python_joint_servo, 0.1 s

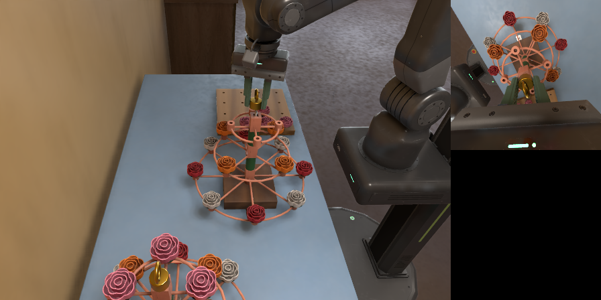R joints -17 18 91 0 70 -57, 469 54 312, 0 1 -100, 96 -28 0, 27. Torso joints 467. Base. Camera 571 662 727, -4 -73 -68, -100 4 2
arm.servo_j([-0.288, 0.311, 1.597, 0.004, 1.230, -0.998])
arm.gripper.move(0.027)
torso.move(0.467)
base.move(0.000, 0.000, 0.000)

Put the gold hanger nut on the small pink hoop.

arm.servo_j([-0.286, 0.312, 1.625, -0.005, 1.206, -1.015])
arm.gripper.move(0.021)
